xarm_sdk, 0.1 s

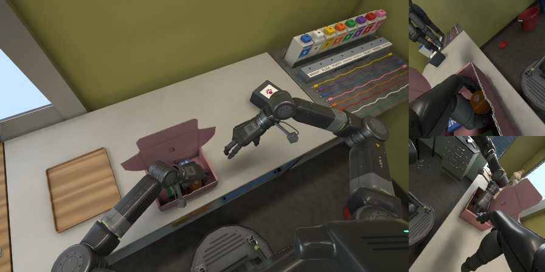R 410 -139 156, -1 0 -100, 6 100 0, 96, tips 15 -12 123, 24 104 125, 6 106 125, -10 40 66, -21 39 60. L 411 56 23, 0 0 -100, 1 100 0, 60, tips 15 -9 124, 24 -84 125, 6 -84 125, -10 -42 57, -22 -41 52. Base. Camera 180 170 859, 42 -26 -87, -46 -89 4
right.set_servo_cartesian([410.2, -138.9, 155.6, -179.7, -0.4, 176.3])
right.set_gripper_position(850)
right.move_thumb(15.0, -12.5, 122.9)
right.move_index(23.7, 104.4, 124.8)
right.move_middle(6.4, 106.0, 125.4)
right.move_ring(-9.8, 40.2, 65.9)
right.move_little(-21.4, 39.2, 59.7)
left.set_servo_cartesian([410.9, 56.3, 22.8, 179.8, 0.0, 179.6])
left.set_gripper_position(535)
left.move_thumb(15.1, -8.6, 124.4)
left.move_index(24.4, -83.7, 125.4)
left.move_middle(6.5, -84.5, 125.3)
left.move_ring(-10.0, -42.3, 57.2)
left.move_little(-22.2, -40.7, 51.6)
base.move(0.0, 0.0, 0.0)

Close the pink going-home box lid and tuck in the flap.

right.set_servo_cartesian([410.3, -139.0, 155.6, -179.7, -0.4, 176.3])
right.move_thumb(15.1, -12.2, 122.6)
right.move_index(24.0, 105.8, 124.1)
right.move_middle(6.2, 105.4, 125.1)
right.move_ring(-9.8, 40.1, 66.0)
right.move_little(-21.1, 39.2, 59.8)
left.set_servo_cartesian([410.9, 56.4, 24.3, 179.8, -0.1, 179.6])
left.set_gripper_position(545)
left.move_thumb(15.2, -8.7, 124.4)
left.move_index(23.4, -85.2, 125.4)
left.move_middle(6.4, -85.2, 125.3)
left.move_ring(-10.0, -41.2, 62.4)
left.move_little(-21.6, -40.0, 56.6)
base.move(0.0, 0.1, 0.0)
